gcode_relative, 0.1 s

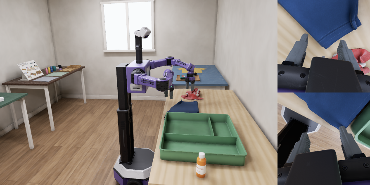R 325 -92 178, 0 0 -100, 65 -76 0, 64. L 519 150 186, 0 0 -100, -65 76 0, 64. Base. Camera 436 -2044 831, -18 94 -30, 98 18 -4

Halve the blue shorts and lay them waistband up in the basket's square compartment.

T1 G91 G1 X2.5 Y8.8 Z1.6 A-0.1 B0.1 C-3.2 S63.8
T2 G91 G1 X5.7 Y-9.1 Z0.8 A-0.1 B-0.1 C-3.2 S63.8
